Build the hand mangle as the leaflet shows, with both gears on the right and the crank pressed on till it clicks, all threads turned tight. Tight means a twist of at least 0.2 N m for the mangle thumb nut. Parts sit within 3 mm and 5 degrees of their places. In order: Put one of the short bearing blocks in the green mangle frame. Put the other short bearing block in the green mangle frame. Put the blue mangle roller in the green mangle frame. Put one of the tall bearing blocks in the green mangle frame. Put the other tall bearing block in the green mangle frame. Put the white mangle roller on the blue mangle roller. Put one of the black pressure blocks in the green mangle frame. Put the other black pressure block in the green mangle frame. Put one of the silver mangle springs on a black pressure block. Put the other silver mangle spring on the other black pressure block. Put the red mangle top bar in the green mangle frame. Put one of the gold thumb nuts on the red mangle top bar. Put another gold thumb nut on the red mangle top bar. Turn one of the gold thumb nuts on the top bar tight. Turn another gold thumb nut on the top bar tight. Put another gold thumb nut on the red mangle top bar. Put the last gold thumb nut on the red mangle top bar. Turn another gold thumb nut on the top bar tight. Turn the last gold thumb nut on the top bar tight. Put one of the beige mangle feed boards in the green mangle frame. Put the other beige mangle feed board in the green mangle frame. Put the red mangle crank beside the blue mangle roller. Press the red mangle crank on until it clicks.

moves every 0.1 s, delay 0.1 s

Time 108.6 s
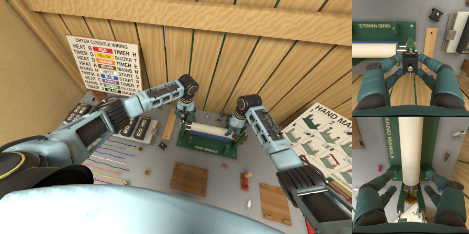C557 R574657336500600500522500598062t519461631i519539631m481539631r481461631e587599260 L512648350501600498403501523026t518521631i519478631m481479631r481521631e450586307

L498506500
L499506499
L500506499
L500506499
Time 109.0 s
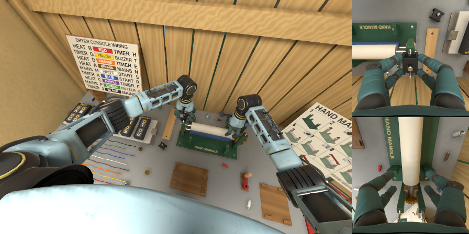C557 R574657336500600500522500598062t519461631i519539631m481539631r481461631e587599260 L512650350502600497403502524026t518521631i519478631m481479631r481521631e450586307

L500506499
hold
hold
hold
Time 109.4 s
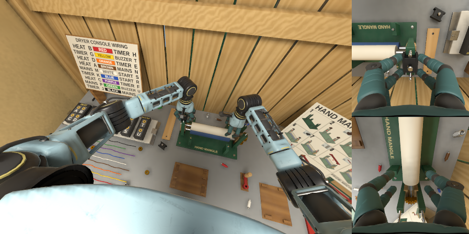C557 R574657336500600500522500598062t519461631i519539631m481539631r481461631e587599260 L512652350502600498403502524026t518521631i519478631m481479631r481521631e450587307

hold
L499513499
L498525499
L498532499
L498529499
L499522499
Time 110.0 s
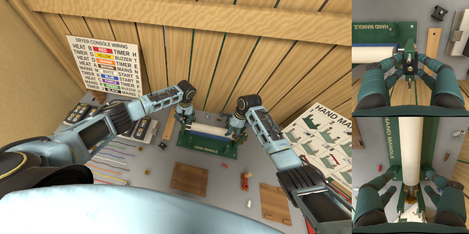C557 R574657336500600500522500598062t519461631i519539631m481539631r481461631e587599260 L512659350501600497403502524026t518521631i519478631m481479631r481521631e453589305

L499516499
L499510499
hold
hold
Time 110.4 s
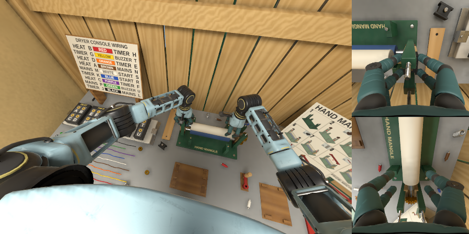C557 R574657336500600500522500598062t519461631i519539631m481539631r481461631e587599260 L512665350502600497403502524026t518521631i519478631m481479631r481521631e455590304

Lt500489497i500520492m500521491r500482494
hold
Lt500492498i500515495m500516494r500486496
Lt500497500i500505499m500505499r500495499
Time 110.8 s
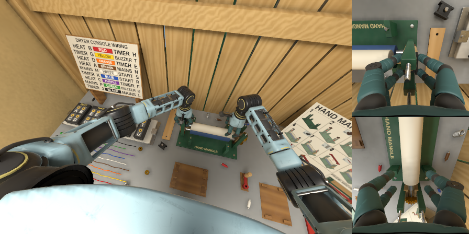C557 R574657336500600500522500598062t519461631i519539631m481539631r481461631e587599260 L512665351502600498403502524027t518521631i519478631m481479631r481522631e455590304

Lt500501500i500499500m500499500r500501500
Lt500503500i500497500m500497500r500503500
Lt500505500i500495500m500495500r500505500
Lt500507500i500494500m500493500r500507500
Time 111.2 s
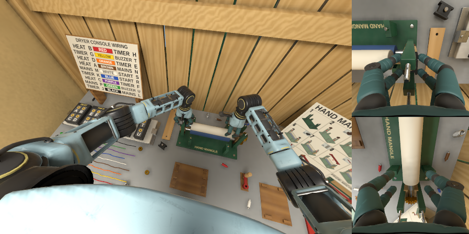C557 R574657336500600500522500598062t519461631i519539631m481539631r481461631e587599260 L512665350501600498403502524033t518524631i519475631m481475631r481524631e455590304

Lt500505500r500505500
Li500498500m500497500
R497499497500498500500t500505500i500495500m500495500r500505500 L500497499
R487493488500490500500 L499480499e492493508
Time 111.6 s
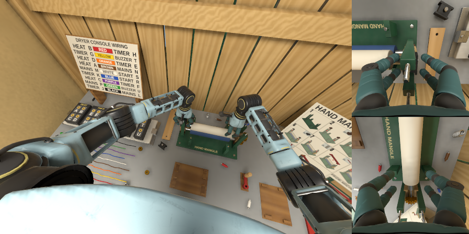C557 R574657336500600500521500598060t519462631i519538631m481538631r481461631e587599260 L512664350502600498403502524042t518529631i519471631m481471631r481529631e455590304

R475485476500479500500t500505500i500495500m500495500r500505500 L498459499500499500500t500496500i500504500m500504500r500496500
R462477464500468500500t500505500i500495500m500495500r500505500 L491440493499494500500t500496499i500506499m500506499r500494499
R454471457500461500500t500507499i500490499m500490499r500510499 L483432483498487500500t500497500i500504500m500504500r500496500
R450469453500458500500t500502500i500497500m500497500r500503500 L470438469497479499500t500495499i500507499m500507499r500493499
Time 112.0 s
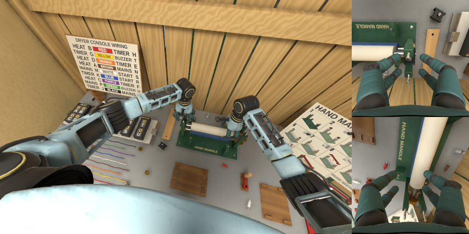C557 R563650326500600501490499599046t519469631i519532631m481532631r481468631e590602254 L509647348502600497402502518034t518525631i519475631m481475631r481525631e445586307

R449469452499456500500t500509499i500487498m500486498r500513498 L458452458497472499500t501500500i500501500m500501500r500499500
R450474453499456500500t500498500i500502500m500502500r500498500 L449473449496468499500t500501500i500499500m500499500r500501500
R454480457499456500500t500498500e508494502 L445493445496467499500t500502501
R466499468498460501500i500506501r500494501e511490505 L447517445495467499500i500498501
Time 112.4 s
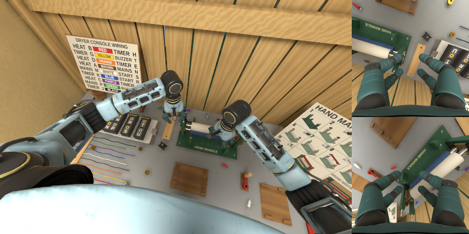C557 R547641310501600501442499581040t519471631i519528630m481527630r481472630e593602251 L495635333505600496402505483033t519525631i519476630m481476631r481524631e424589301

R481516481498467500500e510491504 L453535450495467499500
R492520491498479501500 L463545460496470499500
L473544471497476499500
R499504499500497501500 L484530482498485500500
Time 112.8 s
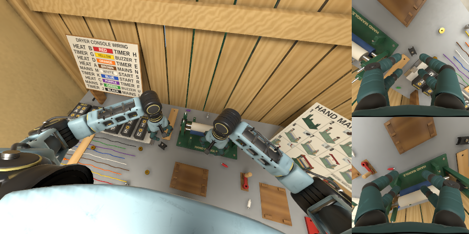C557 R542645305500600500420500560045t519469631i519531631m481531631r481469631e596600252 L481648318509599494414505449034t519525631i519475631m481475631r481525631e408591288

L492515491499493500500
hold
hold
L500501499
B500500501
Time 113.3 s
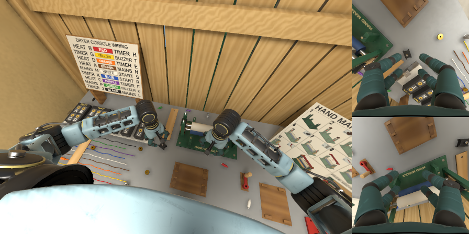C557 R542645305500600500420500560045t519469631i519531631m481531631r481469631e596600252 L479651316509599494417504444034t519525631i519475631m481475631r481525631e406592285

B502500508
B505499522
R500501499 B508498539
B511498553
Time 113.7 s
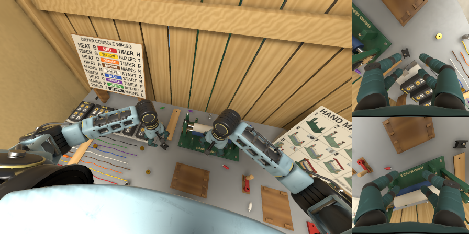C557 R542645305500600500420500560045t519469631i519531631m481531631r481469631e596600252 L479651316509599494417504444034t519525631i519475631m481475631r481525631e406592286

B514498563
B516498570
B516498573
B515498572
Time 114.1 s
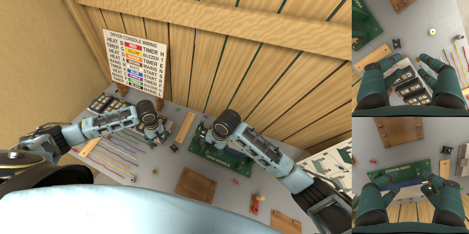C557 R542645305500600500420500560045t519469631i519531631m481531631r481469631e596600251 L479651316509599494417504444034t519525631i519475631m481475631r481525631e406592285

B514498566
B512498557
B509498544
B506499528
